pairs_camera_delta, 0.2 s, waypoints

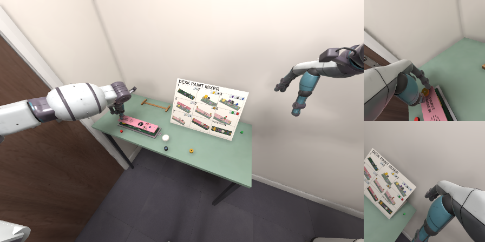R 393 -85 451, 0 67 74, 16 -73 67, 119, tips 21 -14 152, 30 130 154, 6 130 155. L -408 -36 815, 1 69 73, 93 26 -25, 0, tips 7 -45 153, 38 -71 154, 9 -56 87. Base. Head 9 48. Camera 645, 0 -67 -74

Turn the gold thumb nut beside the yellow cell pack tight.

R: position x=+0 y=+0 z=+0 | L: position x=-2 y=+1 z=+0 rotation rx=+0.0 ry=-0.1 rz=+0.0 grip=+1 thumb thumb_x=-2 thumb_y=+3 thumb_z=+0 index index_x=+2 index_y=-3 index_z=+0 middle middle_x=+0 middle_y=+0 middle_z=-1 | base forward=+0 left=+0 turn_left=+0.0 | head pan=-0.1 tilt=+0.0
